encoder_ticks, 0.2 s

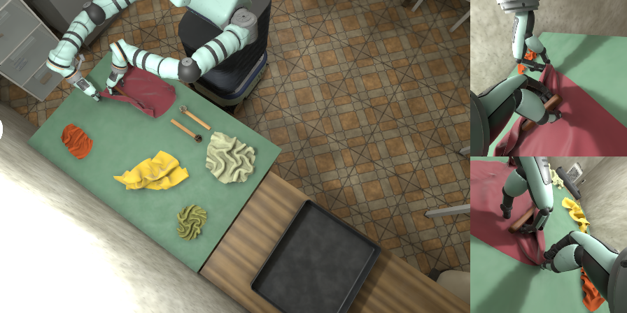R joints 98 49 -42 59 129 -99 -19, 719 -158 26, 0 0 -100, 21 98 0, 0, tips 9 35 105, 18 37 104, 5 44 106. L joints 127 24 -85 79 93 -92 111, 636 -114 17, 0 0 -100, -100 6 0, 26, tips 13 -21 104, 18 -59 105, 4 -59 105. Torso joints 40. Base. Camera 847 667 1245, -20 -15 -97, -57 82 -1
3164,2603,1574,2716,3511,918,1829,0,9,35,105,18,37,104,5,44,106,3492,2321,1086,2945,3104,1001,3315,26,13,-21,104,18,-59,105,4,-59,105,40,0,0,2048

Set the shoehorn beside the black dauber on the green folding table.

3164,2603,1574,2716,3511,918,1829,0,17,70,84,14,18,92,4,31,98,3490,2320,1085,2944,3100,1003,3314,26,13,-20,105,18,-59,105,4,-59,105,40,0,0,2048
